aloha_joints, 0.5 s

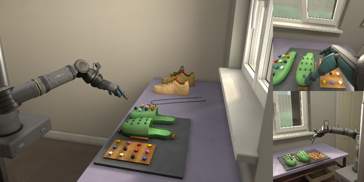R joints 46 76 104 107 -110 64 104, 562 188 232, 21 58 -79, 94 -35 0, 59, tips 13 -10 103, 13 87 105, 5 36 63. Torso joints 541. Base. Camera 928 -790 617, -26 91 -33, 96 27 -1
[0.794, 1.333, 1.822, 1.868, -1.927, 1.122, 1.814, 0.73, 0.013, -0.010, 0.103, 0.013, 0.087, 0.105, 0.005, 0.036, 0.063, 0.541, 0.000, 0.000, 0.000]

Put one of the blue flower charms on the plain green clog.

[0.790, 1.338, 1.673, 1.808, -2.110, 1.168, 2.065, 0.46, 0.013, 0.005, 0.104, 0.013, 0.069, 0.105, 0.005, 0.036, 0.063, 0.540, 0.000, 0.000, 0.000]
